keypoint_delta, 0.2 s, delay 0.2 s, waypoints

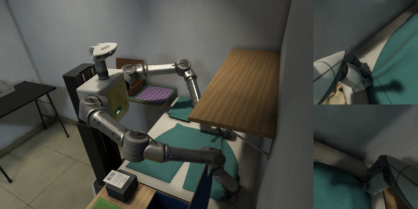R 254 884 588, 0 100 0, 70 0 -71, 0, tips 16 38 135, 26 52 135, 7 56 135, -11 51 132. L 344 885 1014, 1 100 0, -88 0 47, 1, tips 16 -38 135, 25 -55 136, 10 -56 136, -11 -52 132. Base. Camera 904, -5 52 85, 100 10 0

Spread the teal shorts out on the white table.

R500491500500499499500499499t507545476i492479488m499489494r500500500 L498500503508501495500500499t506457478i494524488m496514492r500500500 B500500500
